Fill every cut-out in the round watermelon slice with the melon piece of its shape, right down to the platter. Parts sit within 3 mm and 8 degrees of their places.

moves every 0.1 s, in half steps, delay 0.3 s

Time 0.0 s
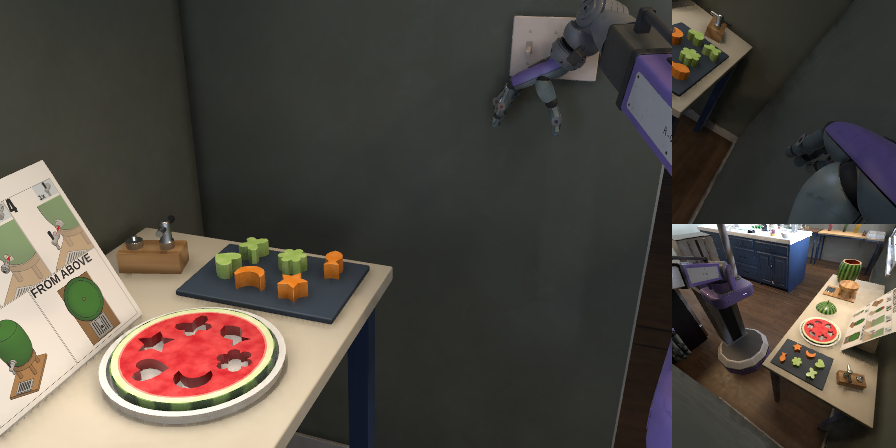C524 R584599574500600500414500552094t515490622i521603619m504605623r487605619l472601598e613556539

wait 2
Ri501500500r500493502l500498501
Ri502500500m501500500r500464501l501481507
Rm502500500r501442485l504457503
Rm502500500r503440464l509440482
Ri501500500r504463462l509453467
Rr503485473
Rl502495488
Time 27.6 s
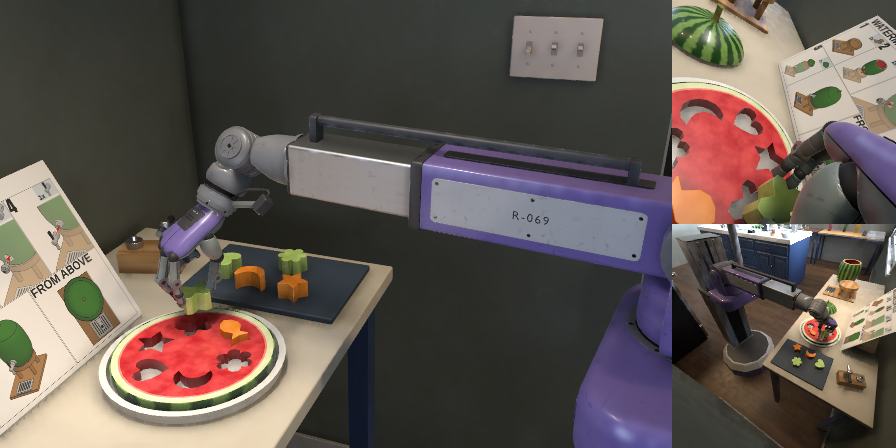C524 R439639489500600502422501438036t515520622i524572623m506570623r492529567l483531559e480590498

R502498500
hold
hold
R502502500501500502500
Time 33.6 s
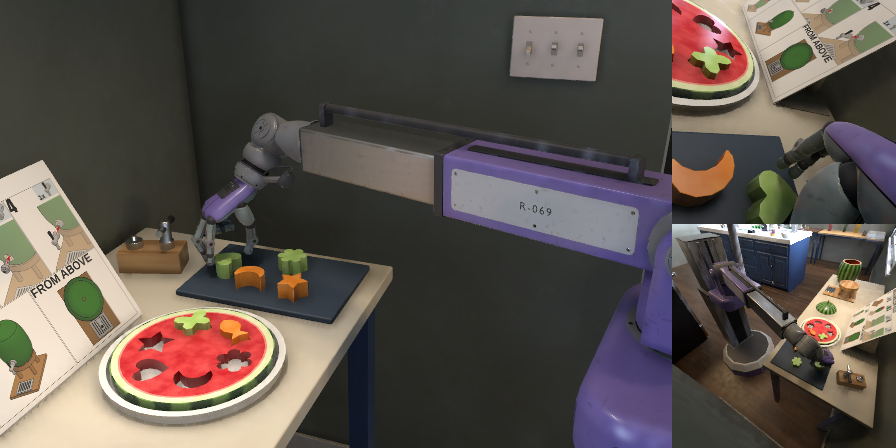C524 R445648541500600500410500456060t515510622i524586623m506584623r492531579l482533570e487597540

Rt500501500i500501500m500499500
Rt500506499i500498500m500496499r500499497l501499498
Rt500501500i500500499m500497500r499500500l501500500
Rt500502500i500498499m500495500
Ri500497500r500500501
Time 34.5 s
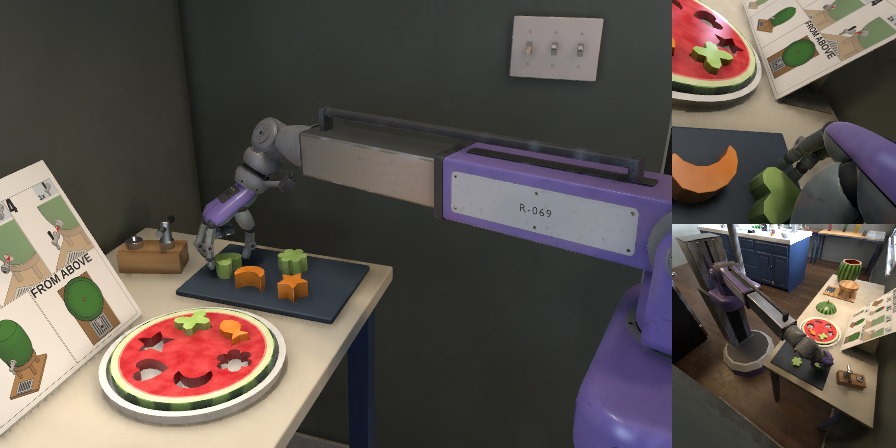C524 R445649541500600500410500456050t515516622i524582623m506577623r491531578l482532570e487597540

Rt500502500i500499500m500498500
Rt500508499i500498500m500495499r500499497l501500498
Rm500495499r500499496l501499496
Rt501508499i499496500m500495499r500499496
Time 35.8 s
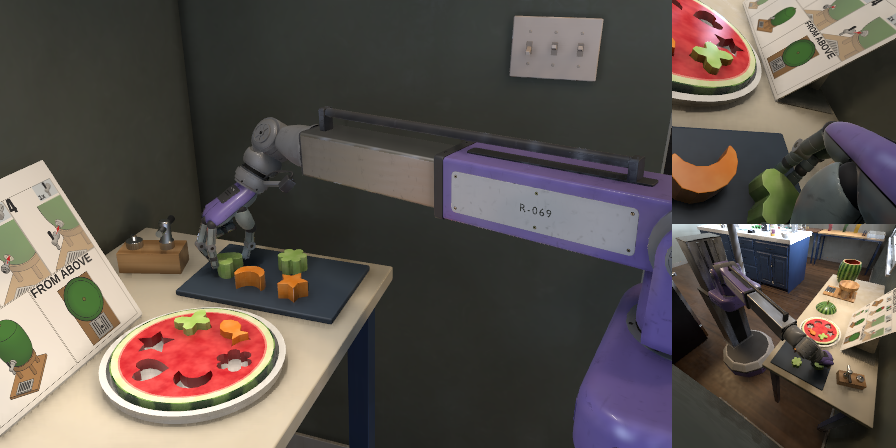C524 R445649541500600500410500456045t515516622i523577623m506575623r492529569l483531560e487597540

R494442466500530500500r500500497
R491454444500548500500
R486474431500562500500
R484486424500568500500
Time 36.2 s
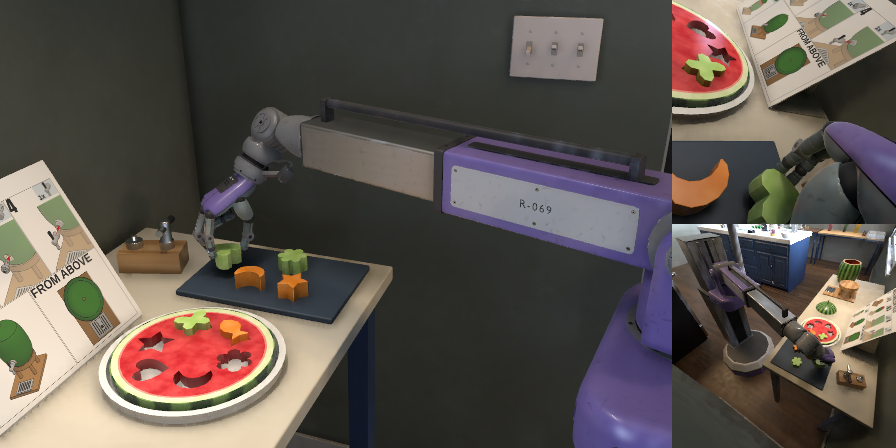C524 R444640539500600500408500462045t515516622i523577623m506575623r492529568l483531559e488588535

R484494422502568500500
R486498424502566500500
R486498424500566500500
R484498424500568500500
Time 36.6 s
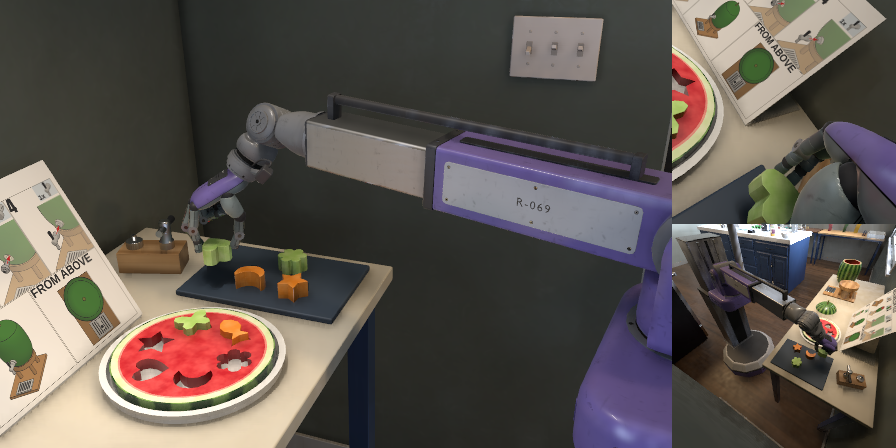C524 R441635525501600499400501504045t515516622i523577623m506575623r492529567l483531559e490586510

R484498422502568500500
R484498422502568500500
R484498424500568500500
R484498424500568500500
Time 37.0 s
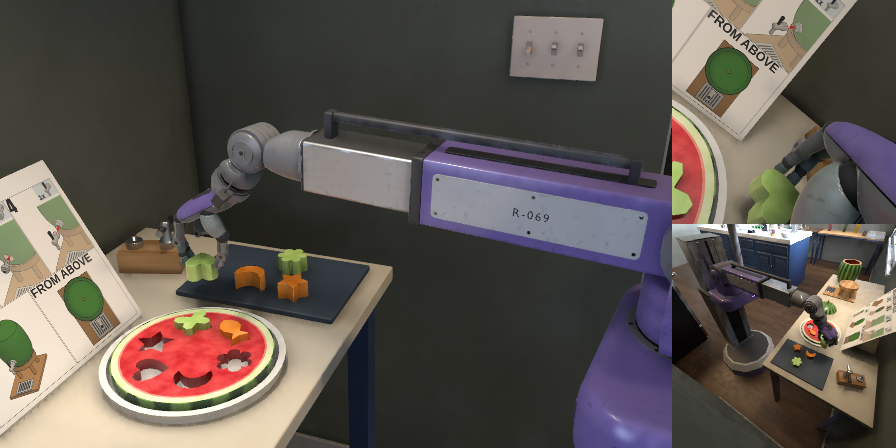C524 R438635510500600499413501549045t515516622i523577623m506575623r492529567l483531559e486586486

R485498426500568498500
R486500424500568498500
R484500424500568498500
R484500424500568498500
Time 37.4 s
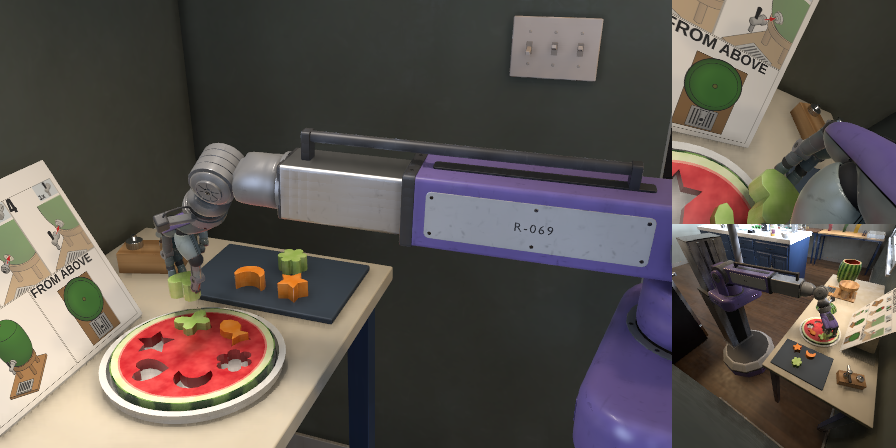C524 R434635494499600500446500584045t515516622i523577623m506575623r492529567l483531559e476586465

R483500426499568498500
R484500424499568498500
R485508426499566498500
R486520431499562498500
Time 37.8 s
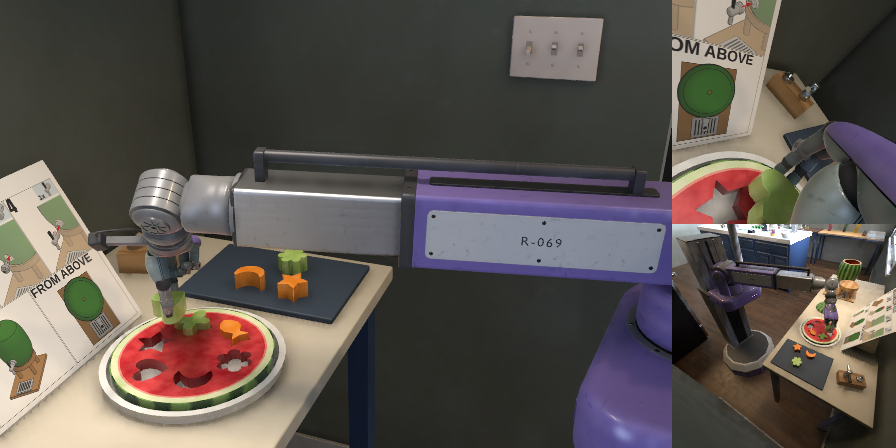C524 R431635479499600500491500600045t515516622i523577623m506575623r492529567l483531559e461586447

R489526446499550498500
R495524470499528498500
R501518488498510500500
R503508497498502500500
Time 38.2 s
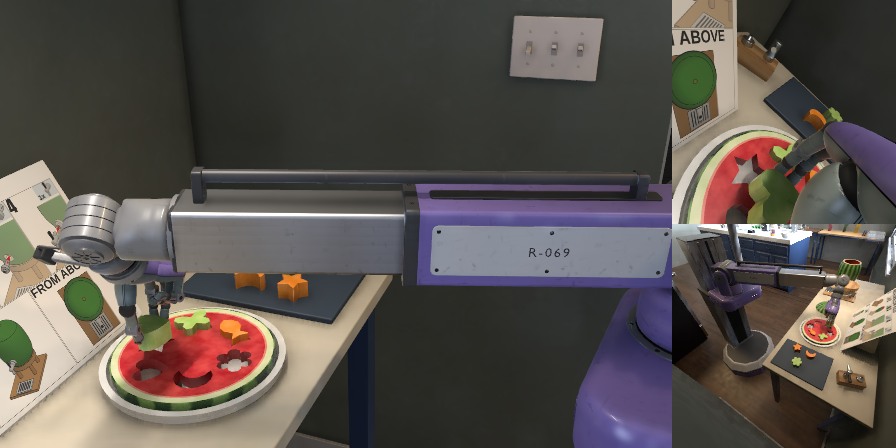C524 R427638464499600501535500594045t515516622i523577623m506575623r492529567l483531559e446589436

hold
hold
hold
hold
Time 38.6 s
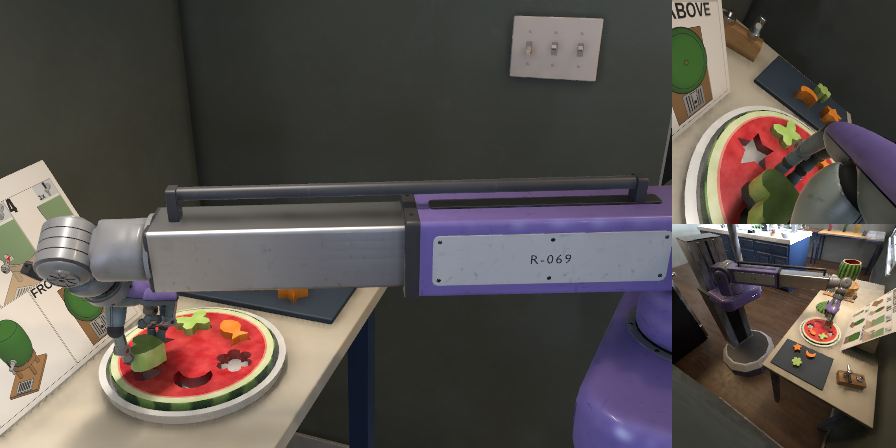C524 R427641461499600500543500590045t515516622i523577623m506575623r492529567l483531559e444591435

hold
R503498503
hold
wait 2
R502504500500502502500
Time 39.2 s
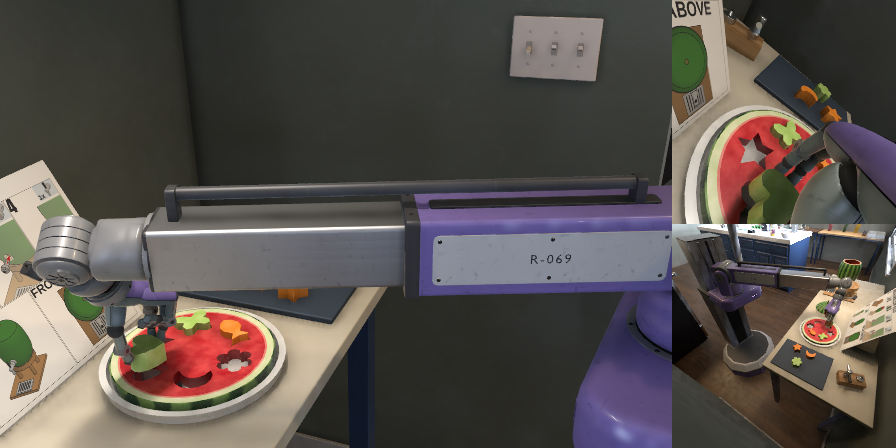C524 R427641462500600500543500590045t515516622i523577623m506575623r492529567l483531559e444591435

R501510502499502504500t499508499i501496500
R503512503
R504510501
R502508500
R502506500
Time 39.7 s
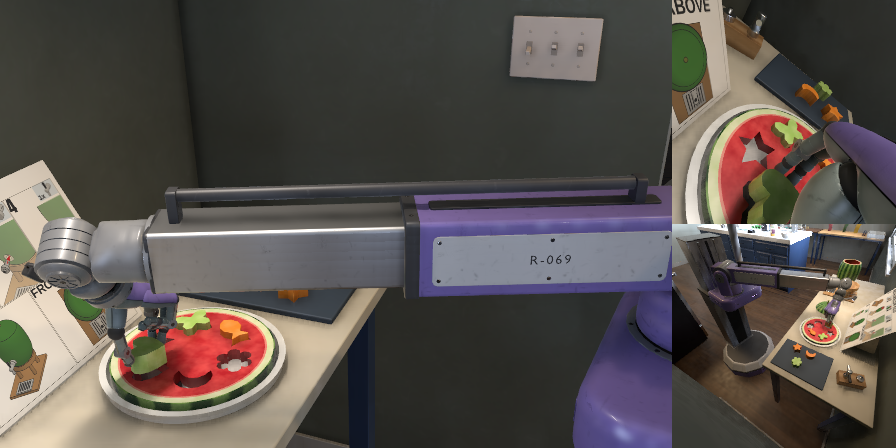C524 R427643462498600499544501590045t514516622i524576623m506575623r492529567l483531559e444592436

R502506500
R502506500
Rt502508499
hold
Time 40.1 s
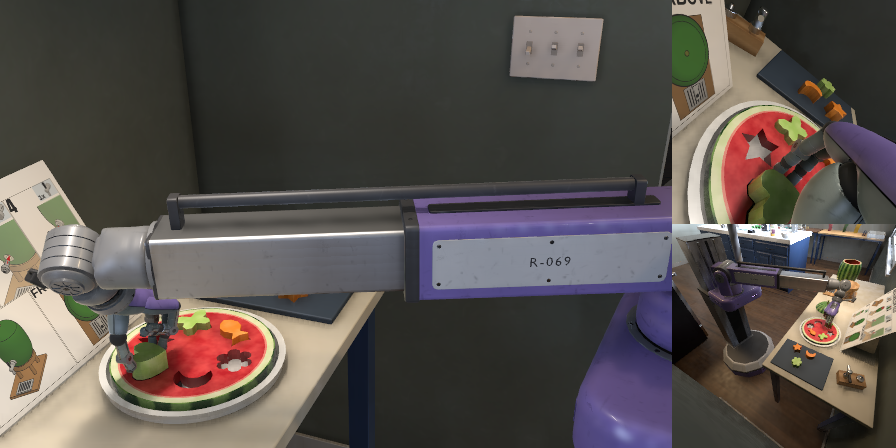C524 R427645462498600499544501590045t514516622i525576623m506575623r492529567l483531559e444594436

hold
R504504501
R504510501
R502514500
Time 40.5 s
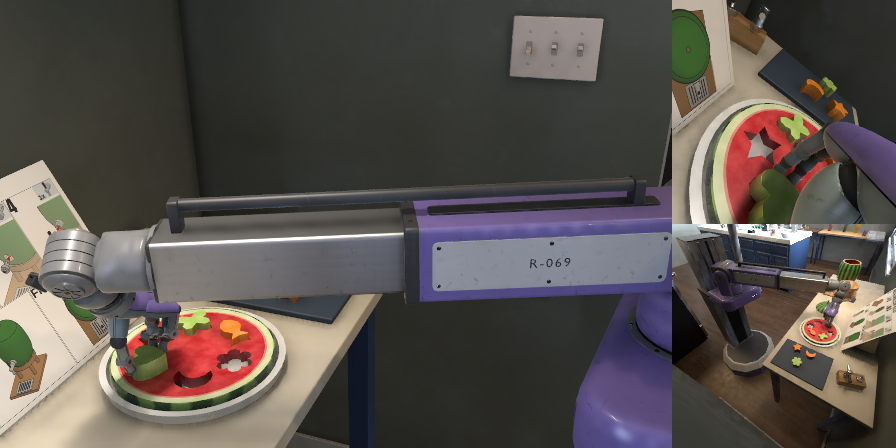C524 R427646462498600499543501590045t515516622i525576623m506575623r492529567l483531559e444595436

R502512500t501506500i499498500m500497500
R502506500t500502500i500499500m500499500r500500499l501500500
R502502500t500499500i501500500m500501500r500500501l499500500
Ri500501500r499500500l500500501
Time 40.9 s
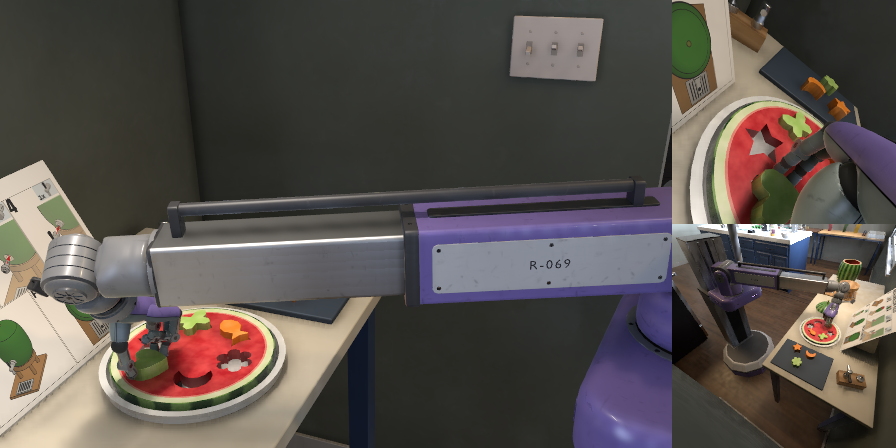C524 R427649462498600499543501590045t515516622i525576623m506575623r492529567l483531559e444597436

Rt500499500m500501500r500500499l500500501
Ri500502500m500502500r500500499l501500500
Rt500497500i500503500m500504500
Rt500494500i500508500m500511500r500500503l500500502
Rt500496500i499506500m500512500r499501506l499501505
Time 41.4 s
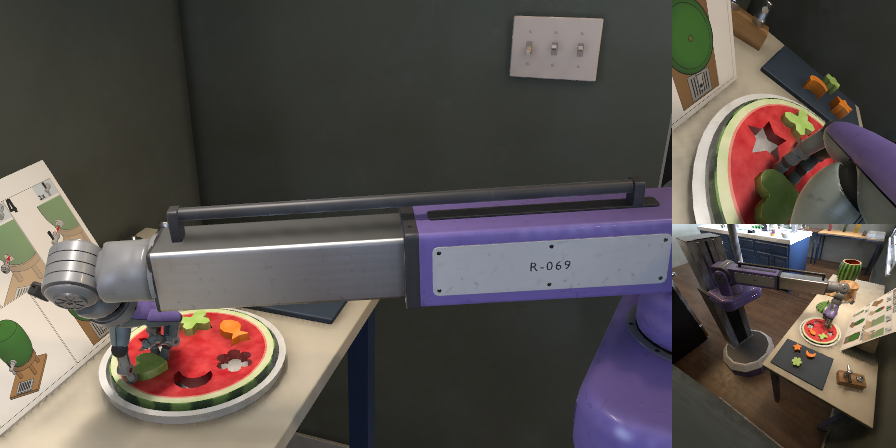C524 R427650462498600500544501590048t515514622i525578623m506575623r492529567l483531559e444598435

Rt500499500m500510500r499501506l500500505
R502490500m500506500r499502507l500501509
R502476500t500503500i500502500m500502501r500502505l500501508
R509462513500496500500t500507499i499500500m500495500r500501502l500501504
